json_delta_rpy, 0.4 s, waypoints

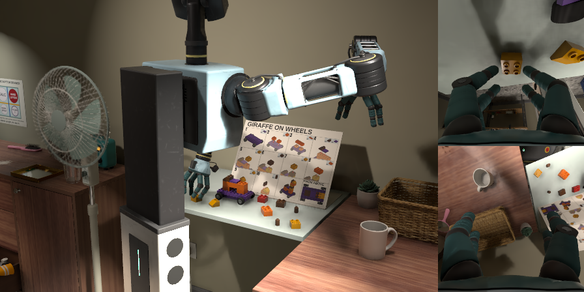R 492 -256 388, 0 0 -100, 0 100 0, 112, tips 19 -66 131, 19 66 131, -19 66 131, -19 -66 131. L 259 306 35, -38 -2 -92, 4 -100 0, 38, tips 19 27 131, 19 -27 131, -19 -27 131, -19 28 131. Base. Camera -842 -1188 721, 61 75 -26, 77 -64 0

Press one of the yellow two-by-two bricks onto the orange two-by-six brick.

{"right": {"position": {"x": -0.2, "y": 0.0, "z": 0.0}, "rotation": {"roll": 0.0, "pitch": -0.1, "yaw": 0.0}}, "left": {"position": {"x": -0.3, "y": -0.1, "z": -6.9}, "rotation": {"roll": -0.1, "pitch": -0.2, "yaw": 0.0}, "grip": 0.21, "thumb": {"thumb_x": 0.0, "thumb_y": -8.0, "thumb_z": 0.0}, "index": {"index_x": 0.0, "index_y": 7.8, "index_z": 0.0}, "middle": {"middle_x": 0.0, "middle_y": 7.8, "middle_z": 0.0}, "ring": {"ring_x": 0.0, "ring_y": -7.4, "ring_z": 0.0}}, "base": {"forward": 0.2, "left": 0.0, "turn_left": 0.0}}
